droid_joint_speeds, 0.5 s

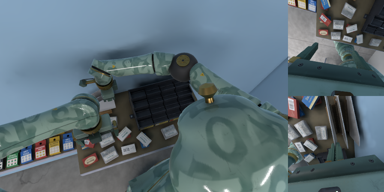R joints 92 -10 -109 53 -106 89 -45, 498 74 132, 0 0 -100, 99 -16 0, 2. L joints 117 45 -113 134 127 -90 101, 308 170 232, -5 0 -100, -15 -99 0, 110. Torso joints 445. Base. Camera 82 127 869, 42 -24 -87, -45 -89 3

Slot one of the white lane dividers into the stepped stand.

[0.39, 0.32, 0.05, 0.53, 0.09, 0.13, -0.52, 1.00, 0.00, 0.00, 0.00, 0.00, 0.00, 0.00, 0.00, 0.00, 0.000, 0.000, 0.000, 0.000]
